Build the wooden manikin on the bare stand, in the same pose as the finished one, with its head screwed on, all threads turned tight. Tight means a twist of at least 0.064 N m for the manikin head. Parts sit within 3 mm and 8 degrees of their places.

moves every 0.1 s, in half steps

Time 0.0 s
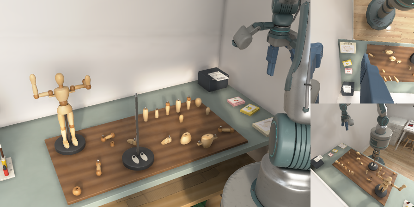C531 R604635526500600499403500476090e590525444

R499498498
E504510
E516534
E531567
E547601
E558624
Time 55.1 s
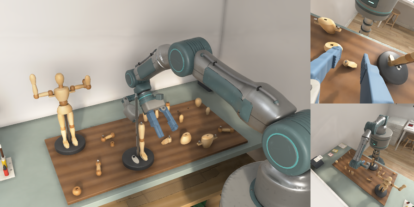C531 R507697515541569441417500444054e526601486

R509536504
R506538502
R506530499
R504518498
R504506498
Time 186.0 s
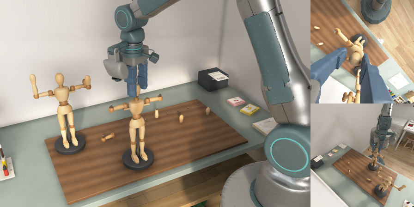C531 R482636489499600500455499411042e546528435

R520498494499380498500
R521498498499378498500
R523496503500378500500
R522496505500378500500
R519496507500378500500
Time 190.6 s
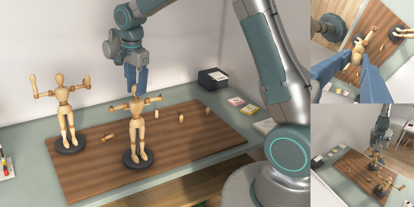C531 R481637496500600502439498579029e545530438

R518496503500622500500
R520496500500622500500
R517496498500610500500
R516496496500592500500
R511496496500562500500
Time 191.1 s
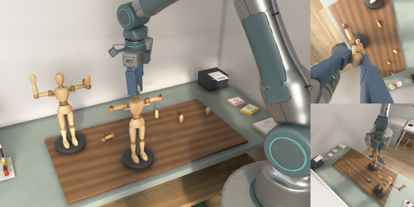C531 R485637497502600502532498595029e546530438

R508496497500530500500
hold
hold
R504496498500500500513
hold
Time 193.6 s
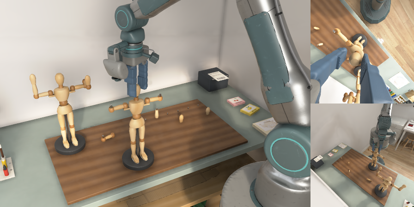C531 R482636489499600499454499411042e546528435

R521498491500384500500
R522498495500384500500
R522498500500384500500
R520496507500384498500
R517496508500382498500
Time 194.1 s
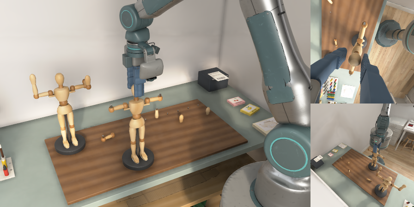C531 R486636490501600498551498414042e548528435

R513496510500382500500
R510498513500386500500
R509498513500402500500
R504498511502424499500
R502498506502456499500
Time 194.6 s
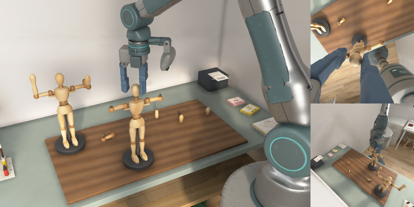C531 R488636493503600499598497482042e547528436

hold
hold
R504496497500500502500
hold
R504498497500500500500
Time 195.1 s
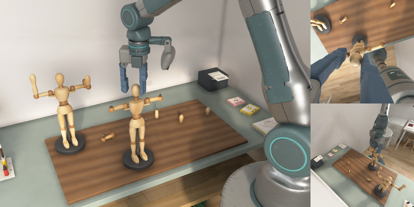C531 R488636493502600499599498485042e548528436

R502498498500500500482
hold
hold
hold
hold
hold
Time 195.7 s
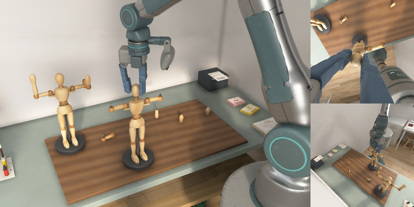C531 R487637493502600499599497485029e547528436

R504496497500506500494
R503498495500528500500
R501498492500556500500
R499498488500586500500
R495498487500606500500
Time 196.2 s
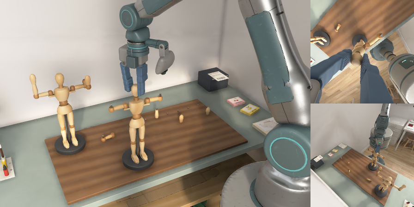C531 R487637491502600499582498443029e547528436

R493498488501614502500
R491498489500616503500
R491498493499616502500
R489498495499616502500
R488498499500616500500
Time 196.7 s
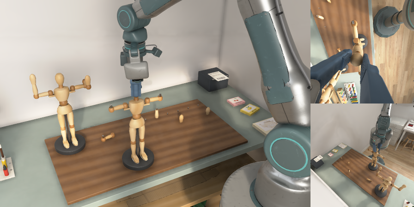C531 R484637490500600498495498400029e547528435

R490498502500618502500
R491498506500618502500
R492498507501618502500
R494498509501616502500
R497498511501616501500
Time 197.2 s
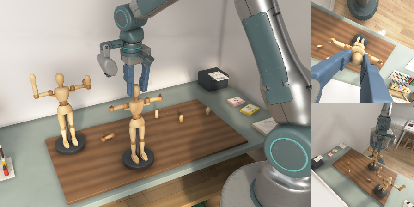C531 R481637492498600500412499453029e545529436

R499498512502616501500
R501498513500618500500
R506498513500618500500
R508498512502618500500
R511498512502616500500
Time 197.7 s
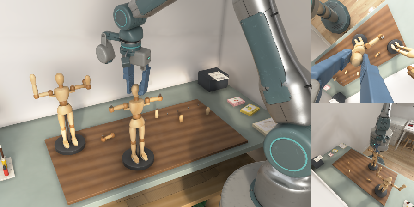C531 R481637495499600502415498552029e544530437

R513498509500616500500
R516498508500616500500
R517498504500616500500
R518498501500616500500
R519496500500614500500
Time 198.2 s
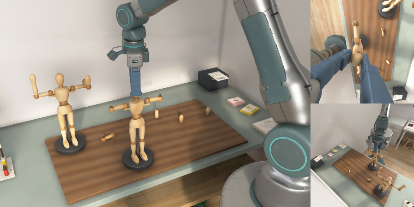C531 R484637497501600502500498600029e545530438

R516496498500600500500
R514496497500578500500
R509496495500544500500
R506496498
hold
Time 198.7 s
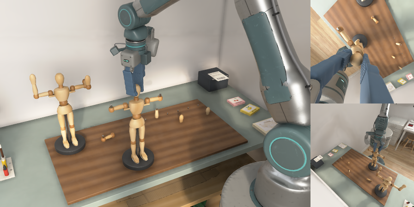C531 R485637497502600502545498589029e546530438

hold
R504496498500500500513
hold
hold
hold
R500498500500484500500
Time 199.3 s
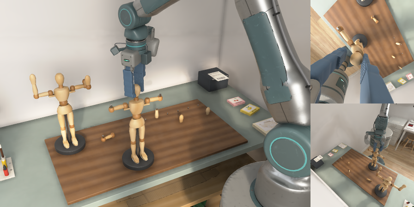C531 R486636497502600502545498589042e546530438

R497498504502458499500
R494498505502428499500
R489498504500404500500
R485498499500390500500
R486498494500384500500
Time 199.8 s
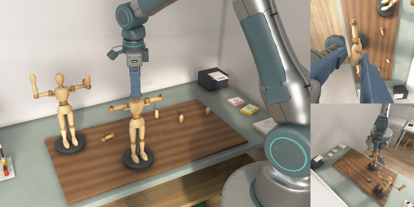C531 R483637498501600503482498598042e544530438

R488496490500382500500
R488496487500382500500
R491496484500384500500
R493496482500384500500
R498498482500384500500
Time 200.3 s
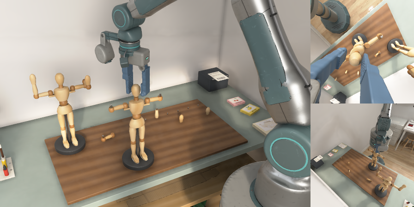C531 R480637495500600502406499535042e544530437

R501498480500382500500
R505498481498384500500
R509496480498384500500
R513496483500384500500
R516498486500382500500
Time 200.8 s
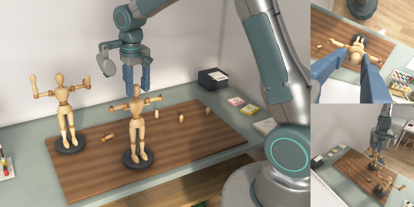C531 R480637491498600500422499438042e545529435

R517498488500382500500
R519498492499384498500
R521496493499384498500
R522496498499384498500
R520496502500384500500
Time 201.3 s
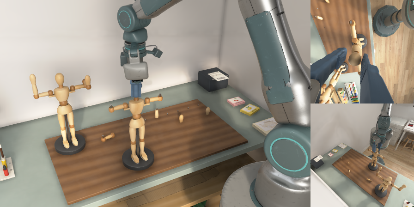C531 R485637489500600498513498401042e547528434

R519498507500382500500
R516498510500382500500
R513498513500384500500
R509496514501394499500
R505498511502410499500
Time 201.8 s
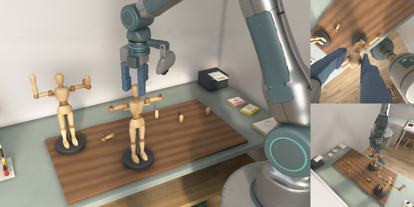C531 R488637492502600498591497458042e548528436

R503498505500438500500
R503498503
hold
R502496500502500500500
R502496498
